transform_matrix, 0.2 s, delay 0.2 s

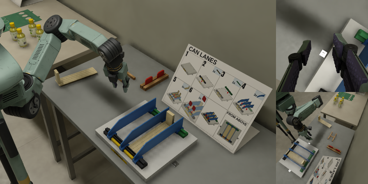R 599 -162 159, 31 18 -94, 52 -85 1, 39. Base. Camera -15 -959 966, 51 57 -64, 75 -66 1
matrix: 0.797 0.521 0.306 0.599 0.489 -0.854 0.179 -0.162 0.354 0.007 -0.935 0.159; gripper: 0.039
base: 0.000 0.000 0.000

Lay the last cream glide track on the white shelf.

matrix: 0.677 0.702 0.221 0.568 0.667 -0.712 0.221 -0.064 0.312 -0.003 -0.950 0.159
